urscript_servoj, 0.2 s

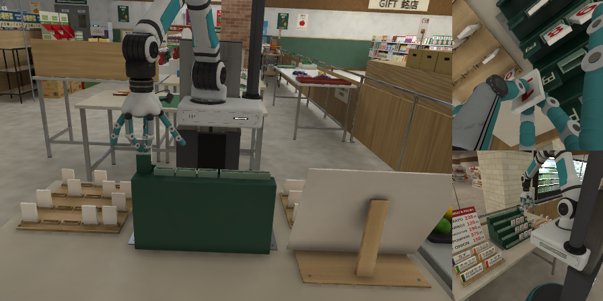R joints 16 19 107 0 54 -17, 543 -142 231, 0 0 -100, 100 1 0, 6, tips 0 -11 146, 100 -32 140, 6 9 146, -7 9 146, -89 -29 145. Torso joints 714. Base. Camera 1388 75 531, -94 1 -34, -1 100 4
servoj([0.2857, 0.3354, 1.8684, -0.0044, 0.9357, -0.2920])
rq_move(246)
set_thumb([0.000, -0.011, 0.146])
set_index([0.100, -0.032, 0.140])
set_middle([0.006, 0.009, 0.146])
set_ring([-0.007, 0.009, 0.146])
set_little([-0.089, -0.029, 0.145])
set_torso([0.714])
set_base([0.000, 0.000, 0.0000])

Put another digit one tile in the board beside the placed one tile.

servoj([0.1820, 0.3221, 1.8775, 0.0030, 0.9440, -0.1934])
rq_move(255)
set_thumb([0.000, -0.001, 0.140])
set_middle([0.001, 0.001, 0.141])
set_ring([-0.002, 0.003, 0.142])
set_little([-0.089, -0.028, 0.145])
set_base([0.000, 0.000, 0.0001])
